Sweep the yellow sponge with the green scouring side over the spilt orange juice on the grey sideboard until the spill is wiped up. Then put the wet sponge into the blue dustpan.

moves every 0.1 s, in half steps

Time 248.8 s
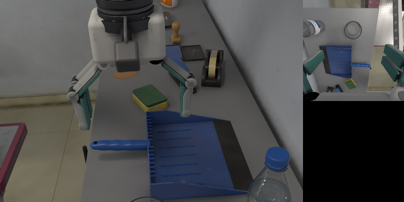C533 R487567345500600500400500495120e413483385

R499498498500500500470
R499500508
R498504524500498500500
R499510551500494500500
R498516578500490500500
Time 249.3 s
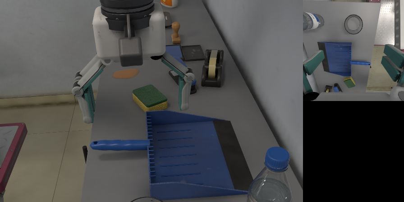C533 R487569354500600500400500492117e412483387

R498520595500488500500
R497522604500488500500
R500522607502488499500
R500524607502488499500
R499524605501486502500
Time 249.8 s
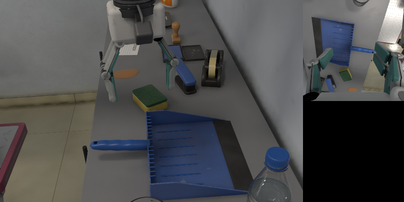C533 R488576383500600500402500481090e408481394

R499522605501486502500
R499524605502488499500
R497524604502488499500
R499526605502488499500
R499530605501488502500
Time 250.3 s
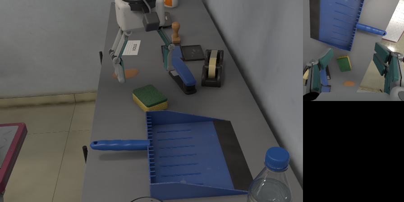C533 R488584412500600500405500469090e411482400

R497534604501486502500
R498538601502486499500e533514525
R498544598502488499500
R500550594502488499500
R499554590502488499500
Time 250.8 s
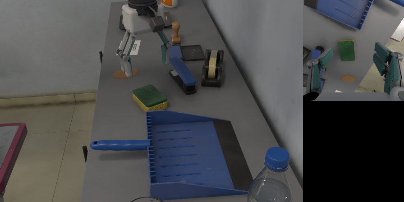C533 R488597440500600500410500457090e421486409

R499558580502488499500
R498552562502490499500
R498536540502492499500
R498516520
R498504504
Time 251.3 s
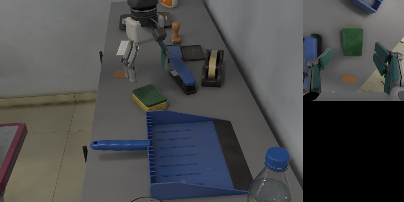C533 R488608452501600500413501451090e429492417

hold
hold
hold
hold
hold
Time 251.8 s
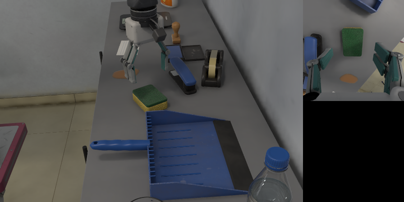C533 R488608452501600500413501451090e429492417

R499492496
hold
hold
hold
R498512501
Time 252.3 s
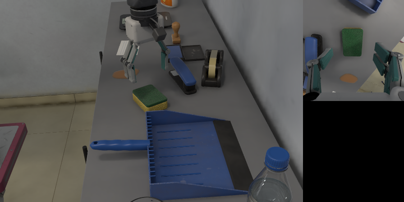C533 R488607452501600500413501451090e428492417

R499530506
R501554507500500503500
R501568507
R499566506
R498554501
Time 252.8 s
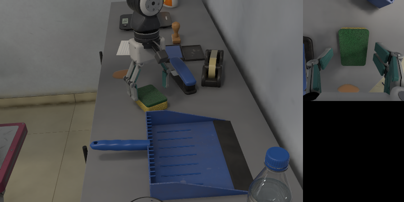C533 R488624454499600500413499451090e437499421

R499536498
R499518498
R498506497
hold
R499496498
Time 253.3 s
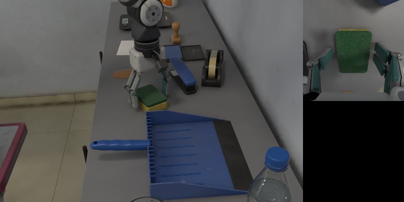C533 R488628454499600500413499451090e440501423

R499494498500500500460
R499496498500500500460
R499496498500500500460
R499496498500500500468
hold
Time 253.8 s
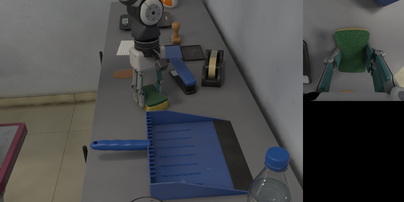C533 R488628454499600500413499451048e440501423

hold
hold
hold
R495488507500496500500
R488478514500490500500
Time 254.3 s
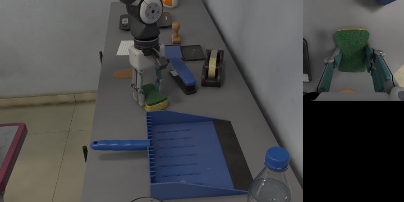C533 R487627455499600500414499449047e439501423

R478474524500478500500
R472474529502468499500
R472478532502464499500
R473484531500464500500
R475490530500466500500
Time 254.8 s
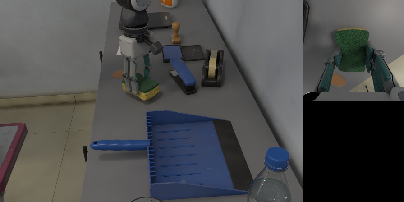C533 R480622463500600500433500426047e435498424

R475492530500464500500
R475494530500464500500
R477496528502464499500
R475498527503464500500
R474500528501466502500
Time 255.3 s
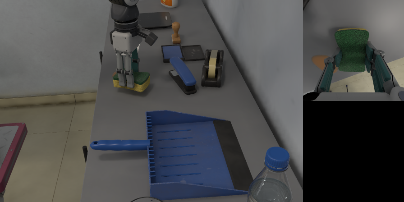C533 R474622471500600500462500408047e434498425

R473504531500466500500
R473508531500464500500
R472512529500464500500
R474516528502468499500
R478520524502478499500
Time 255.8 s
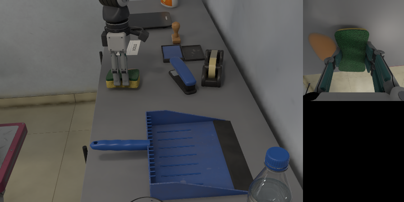C533 R467626480500600500493500400047e435500429

R485520517500488500500
R492510506
hold
R499500498503500500500
hold
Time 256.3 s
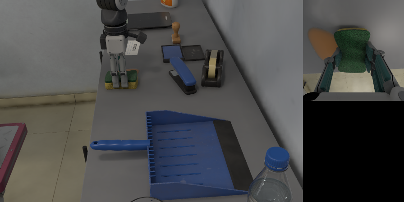C533 R466628481500600500497500400048e436502431

hold
R498498514
R499498528
R499500544
R499500554
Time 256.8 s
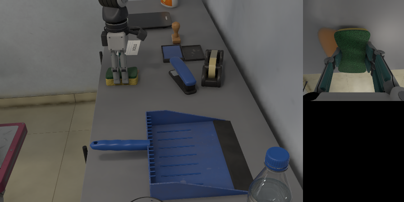C533 R466628489500600500497500400048e436504434

R500498561
R501498560
R501500560
R502500557
R509498544
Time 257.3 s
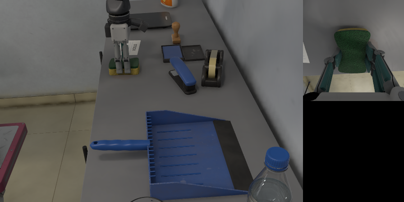C533 R467628505500600500497500400048e437510444

R517498525
R518500491
R513498462
R507498444
R499498437
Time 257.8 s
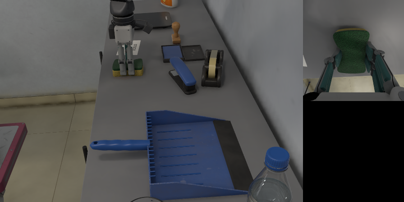C533 R470628499500600501497501400047e439510441

R498498433
R498498433
R498498436
R498498436
R498498446
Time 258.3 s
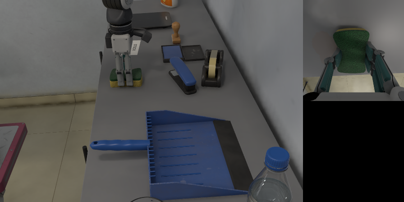C533 R469628482500600501497501400047e438504432

R498498458
R497498477
R499498488
hold
hold
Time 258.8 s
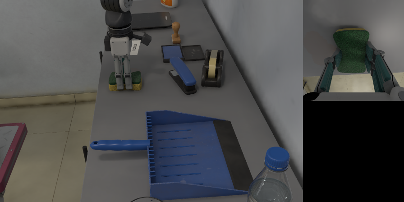C533 R469628479500600501497501400047e438502429

R501484494
R504464489498502501500
R510436480
R515416468500504500500
R525416447500506500500
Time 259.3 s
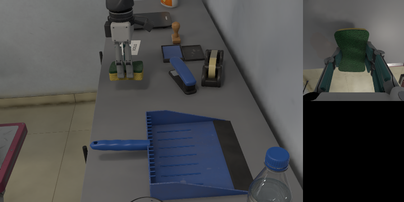C533 R472614473500600500494500400047e433496422

R534430430500508500500
R542454414500510500500
R544478404498510501500
R546492400498510501500
R548496399499510498500
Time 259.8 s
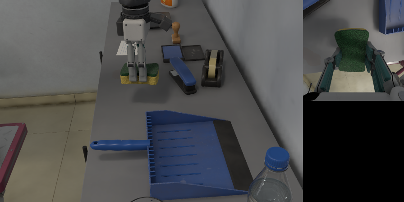C533 R484606448500600500485500401047e429491408

R548498402499508498500
R546498400500508500500
R546498400500510500500
R548496399497510500500
R549496401497510500500
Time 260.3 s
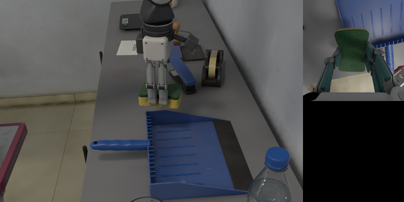C533 R497606421500600499477499403047e432491398

R548500399500510500500
R544508404500508500500
R540516415499506498500
R529520439499504498500
R516518465
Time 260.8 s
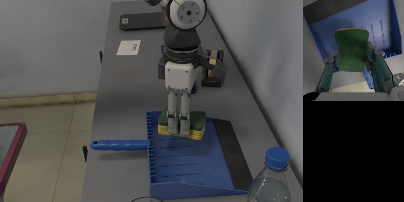C533 R507610400499600500471499404047e439496389

R506508485
hold
R499496498
hold
R499500498
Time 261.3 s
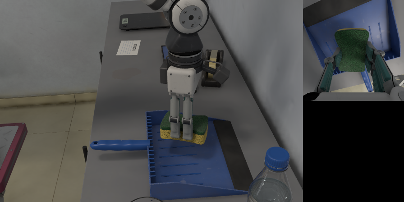C533 R508611399500600499471499404047e440497388

R497516500
R497536500
R498552501
R498558501
R497548500
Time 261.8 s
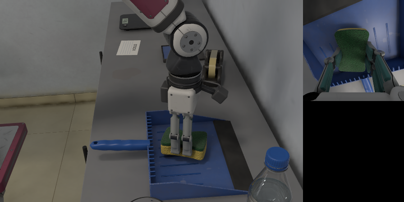C533 R508624399499600499471499404047e445502388

R497528500502500499500
R497512500
hold
hold
hold
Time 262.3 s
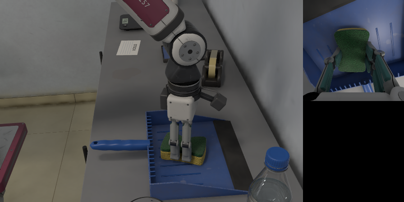C533 R508627399500600500471500404047e447503388

R499498498500500500536
hold
hold
hold
hold
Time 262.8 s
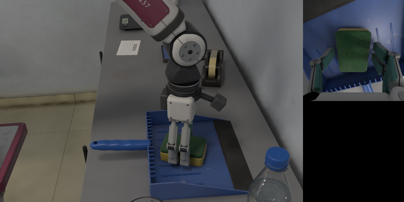C533 R508627399500600500471500404084e447504388

hold
R499490498
R499478498
R499456498
R499432498
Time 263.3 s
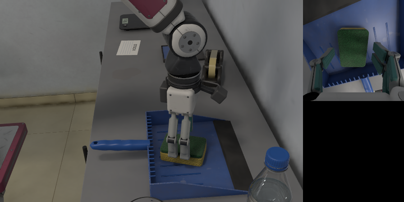C533 R508620399500600500471500404084e445501387

R500416500
R500412500
R499426498
R499450498
R499474498
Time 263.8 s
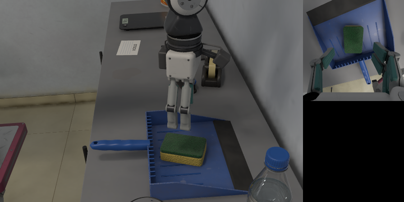C533 R508602399500600500471500404084e435494388

R499488498
hold
hold
hold
hold
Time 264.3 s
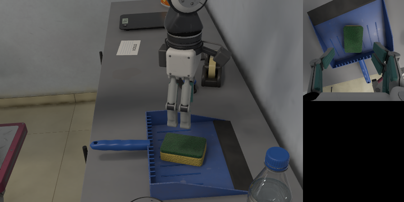C533 R508602399500600500471500404084e435494388

hold
hold
hold
hold
hold
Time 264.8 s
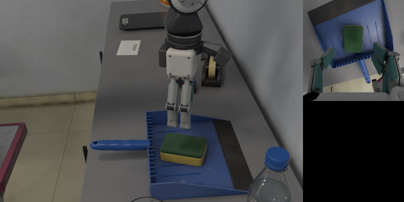C533 R508602399500600500471500404084e435494388

hold
hold
hold
hold
hold
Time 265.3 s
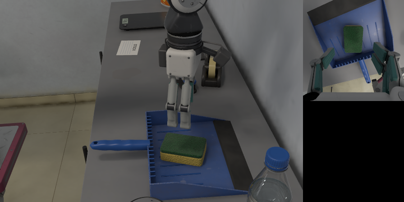C533 R508602399500600500471500404084e435494388

hold
hold
hold
hold
hold
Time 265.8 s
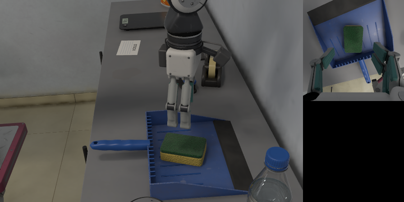C533 R508602399500600500471500404084e435494388

done
